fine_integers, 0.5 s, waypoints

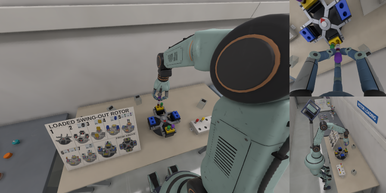R 435 -20 219, -1 2 -100, 87 50 0, 11, tips 0 -13 146, 12 7 146, -11 6 146. Base. Camera 51 188 683, 66 -18 -73, -27 -96 0
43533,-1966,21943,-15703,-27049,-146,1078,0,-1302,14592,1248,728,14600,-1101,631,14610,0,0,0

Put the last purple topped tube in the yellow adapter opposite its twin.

43532,-2086,18721,-15624,-26905,-160,0,0,-762,14357,534,306,14225,-501,231,14310,1,11,0
